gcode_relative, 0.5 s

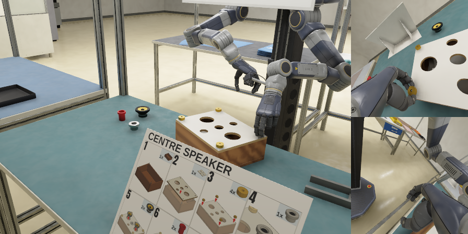R 346 163 1003, 0 0 -100, -67 74 0, 50, tips 14 14 124, 23 79 125, 6 80 125, -10 40 66, -22 39 59. L 494 398 936, 0 0 -100, -87 -49 0, 18, tips 14 -28 124, 24 -61 126, 6 -60 125, -10 -40 59, -21 -40 53. Base. Camera 1300 1060 1433, -50 -76 -41, -84 55 1

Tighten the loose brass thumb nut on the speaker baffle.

T1 G91 G1 X0.0 Y0.0 Z0.0 A0.0 B0.0 C0.0 S50.8
T2 G91 G1 X0.1 Y-0.2 Z0.0 A0.1 B0.2 C-15.2 S2.8
T2 M100 (thumb) -0.3 -4.4 -1.1
T2 M100 (index) -0.2 2.7 -1.2
T2 M100 (middle) 0.0 0.1 0.1
T2 M100 (ring) -0.9 -1.1 -1.5
T2 M100 (little) -0.2 -0.3 -1.3
